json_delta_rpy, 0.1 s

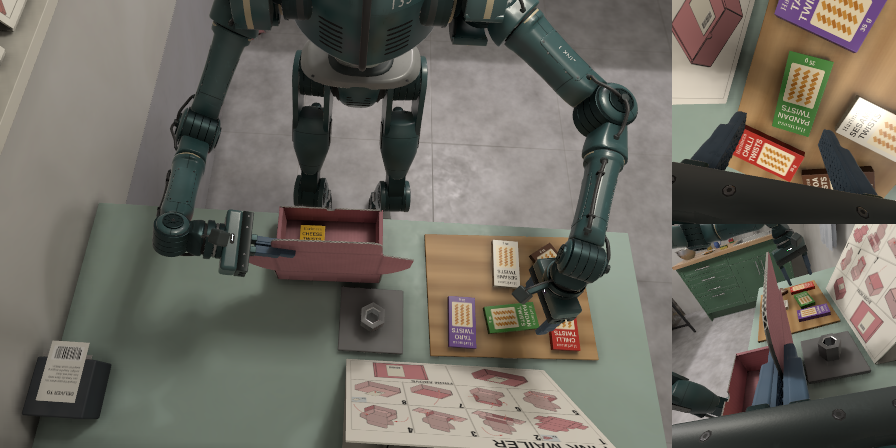R 527 -119 221, -3 95 -31, 100 2 -4, 2. L 585 376 105, 18 0 -98, -97 -16 -18, 75. Base. Camera 814 -17 1063, -38 -2 -93, -6 100 0

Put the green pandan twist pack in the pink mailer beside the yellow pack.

{"right": {"grip": 0.00}, "left": {"position": {"x": 0.3, "y": -7.4, "z": -16.7}, "rotation": {"roll": -0.2, "pitch": 3.6, "yaw": -0.1}}}
